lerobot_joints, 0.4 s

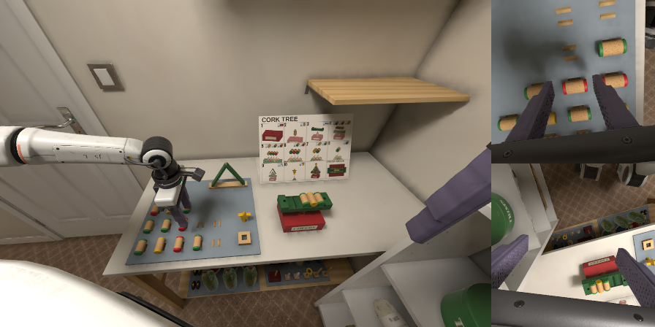R joints 136 51 -95 118 -50 102 -109, 310 -200 384, 0 0 -100, 0 100 0, 128. L joints 105 71 -123 122 -96 71 -15, 363 323 81, 0 0 -100, -91 -41 0, 57. Torso joints 372. Base. Head 20 41. Camera 149 29 569, 71 26 -65, 35 -94 0
{"right_j1.pos": 135.7, "right_j2.pos": 50.9, "right_j3.pos": -95.4, "right_j4.pos": 118.3, "right_j5.pos": -49.9, "right_j6.pos": 102.3, "right_j7.pos": -109.5, "right_grip.pos": 100, "left_j1.pos": 105.3, "left_j2.pos": 71.1, "left_j3.pos": -123.1, "left_j4.pos": 121.7, "left_j5.pos": -95.8, "left_j6.pos": 71.4, "left_j7.pos": -15.4, "left_grip.pos": 45, "t1.pos": 371.6, "forward.pos": 0.0, "left.pos": 0.0, "turn_left.pos": 0.0, "pan.pos": 20.3, "tilt.pos": 40.9}

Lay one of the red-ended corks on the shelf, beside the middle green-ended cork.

{"right_j1.pos": 135.7, "right_j2.pos": 50.8, "right_j3.pos": -95.4, "right_j4.pos": 118.3, "right_j5.pos": -49.9, "right_j6.pos": 102.3, "right_j7.pos": -109.4, "right_grip.pos": 100, "left_j1.pos": 104.2, "left_j2.pos": 74.8, "left_j3.pos": -124.2, "left_j4.pos": 121.8, "left_j5.pos": -98.0, "left_j6.pos": 70.9, "left_j7.pos": -18.3, "left_grip.pos": 45, "t1.pos": 371.6, "forward.pos": -0.2, "left.pos": 0.0, "turn_left.pos": 0.0, "pan.pos": 20.3, "tilt.pos": 40.9}
